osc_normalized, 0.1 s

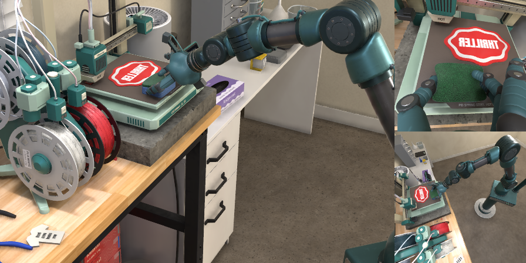R 487 -624 153, 48 -63 -61, -70 -70 17, 62, tips 0 -46 144, 35 88 141, 12 28 146, -12 41 147, -35 88 141. Camera 922 979 960, -28 -82 -50, -95 31 2

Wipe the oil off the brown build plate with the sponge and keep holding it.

[-0.060, -0.060, 0.005, 0.000, 0.000, 0.000, 0.25, 0.000, 0.000, 0.000, 0.000, 0.000, 0.000, 0.000, 0.000, 0.000, 0.000, 0.000, 0.000, 0.000, 0.000, 0.000]
